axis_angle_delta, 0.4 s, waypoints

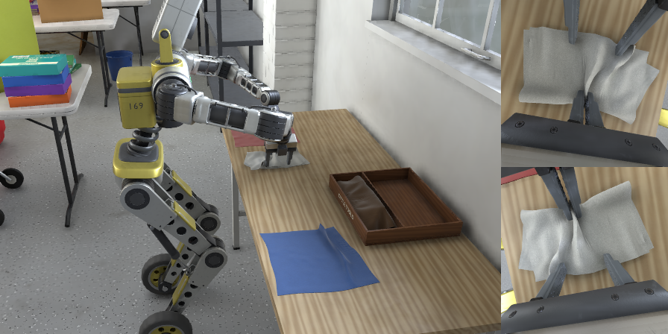R 418 -17 22, 0 34 -94, 100 0 0, 70. L 419 81 17, -1 -35 -94, -100 0 1, 5. Base. Camera 54 -1626 866, 14 87 -47, 99 -16 0

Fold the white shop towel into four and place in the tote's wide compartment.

right position: 0.0 0.2 0.6; rotation: -0.22 -0.86 0.47 0.2
left position: 0.0 0.2 1.2; rotation: -1.00 -0.01 0.00 7.7; gripper: 0.7
base: 0.0 0.0 0.0
